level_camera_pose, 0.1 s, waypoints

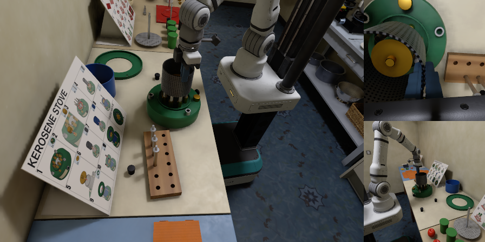R 72 503 671, 0 100 0, 34 0 -94, 3. Base. Camera 722, 9 73 67, 99 -13 0
R518626418500600500534500406003 B500500500

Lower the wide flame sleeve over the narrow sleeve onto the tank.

R518630418500600500534500406000
